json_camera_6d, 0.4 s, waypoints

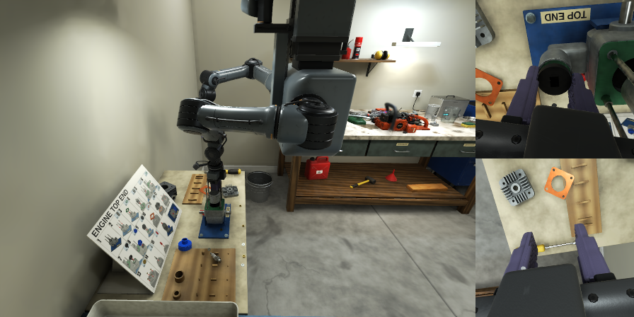R -155 -121 1246, 0 98 22, -100 -1 2, 46. L -101 154 1122, 0 89 46, -27 44 -86, 37. Base. Camera 772, 0 -89 -46
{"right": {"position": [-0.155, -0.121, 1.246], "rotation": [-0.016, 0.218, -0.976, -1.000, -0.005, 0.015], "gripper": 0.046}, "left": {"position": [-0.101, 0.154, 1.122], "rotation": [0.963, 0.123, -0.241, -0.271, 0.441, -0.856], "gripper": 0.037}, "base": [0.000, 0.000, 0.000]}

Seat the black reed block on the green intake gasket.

{"right": {"position": [-0.155, -0.120, 1.246], "rotation": [-0.016, 0.217, -0.976, -1.000, -0.005, 0.015], "gripper": 0.046}, "left": {"position": [-0.101, 0.159, 1.124], "rotation": [0.963, 0.130, -0.236, -0.270, 0.446, -0.854], "gripper": 0.032}, "base": [0.000, 0.000, 0.000]}
